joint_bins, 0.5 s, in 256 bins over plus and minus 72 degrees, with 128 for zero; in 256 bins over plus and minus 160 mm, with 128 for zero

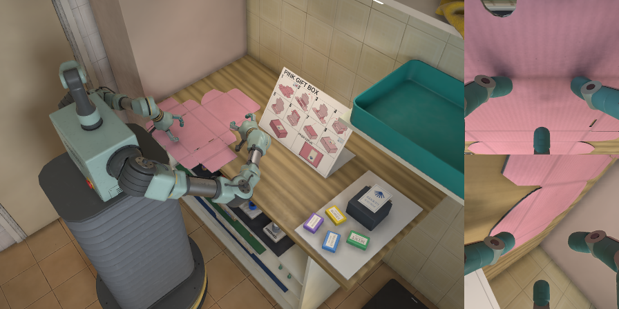R joints 51 24 -60 70 114 -46 -58, 634 8 875, 32 84 -44, -4 47 88, 59, tips 0 -38 147, 33 19 146, -33 19 146. L joints 30 46 -54 136 70 -120 48, 401 215 829, 42 0 -91, -45 87 -21, 64, tips 0 40 147, 35 -20 147, -35 -20 147. Torso joints 386. Base. Camera -184 -1024 2191, 38 53 -76, 77 -63 -5

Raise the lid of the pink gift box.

125 117 136 110 137 123 110 107 128 128 128 128 128 128 128 128 128 124 127 130 126 124 131 124 116 128 128 128 128 128 128 128 128 128 128 128 128 128
